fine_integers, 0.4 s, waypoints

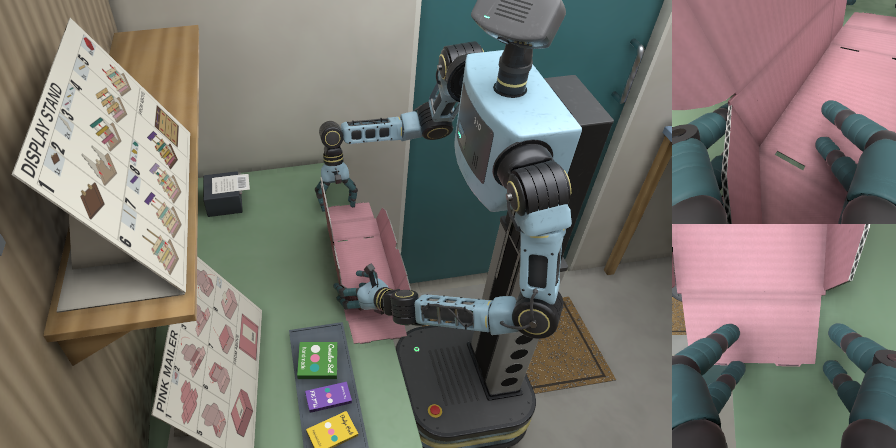R 391 -295 856, -1 30 -96, 100 2 -1, 73, tips 19 -44 131, 19 45 131, -19 44 131, -19 -44 131. L 406 33 853, 47 -76 -46, -87 -49 -8, 61, tips 18 39 131, 19 -38 131, -19 -39 132, -19 38 131. Base. Camera 569 1006 2068, -9 -70 -70, -99 15 -2
39071,-29534,85630,-20382,-20705,-2988,7266,1895,-4420,13125,1857,4467,13098,-1857,4433,13087,-1857,-4441,13102,40645,3296,85314,19973,-12314,12798,6094,1846,3867,13103,1857,-3848,13113,-1857,-3940,13173,-1857,3766,13105,0,0,0

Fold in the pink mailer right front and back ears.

41532,-24884,85622,-18185,-22550,-2517,7432,1895,-4439,13117,1857,4601,13110,-1857,4473,13068,-1857,-4558,13104,40469,3217,84165,20045,-12800,12990,4537,1847,3799,13102,1857,-3313,13101,-1857,-3837,13075,-1857,4456,13206,-2,-1,0
